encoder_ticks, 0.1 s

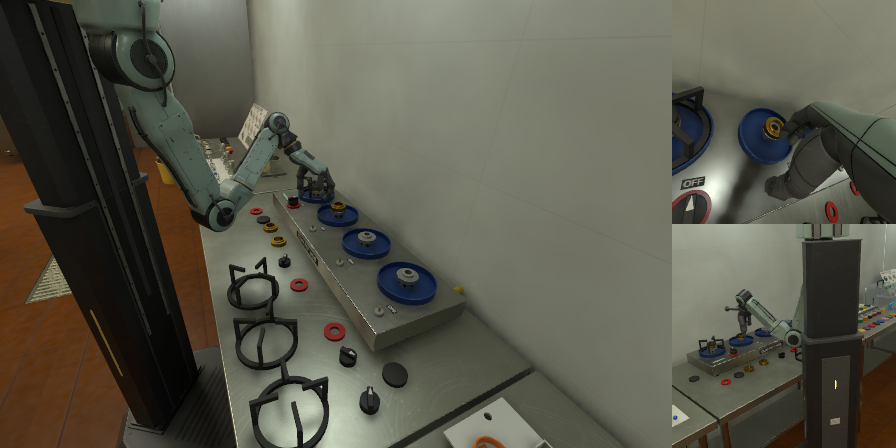R joints -65 12 123 -37 -113 45, 374 368 173, 0 0 -100, 100 -3 0, 70, tips 19 12 149, 31 101 150, 8 101 150, -13 48 79. Torso joints 720. Base. Camera 592 -612 603, -12 87 -48, 99 16 4
1311,2180,3444,1628,766,2562,70,19,12,149,31,101,150,8,101,150,-13,48,79,720,0,0,2048

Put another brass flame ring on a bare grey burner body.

1308,2179,3446,1625,765,2562,70,19,11,149,31,101,150,8,101,150,-13,48,79,720,-37,0,2057
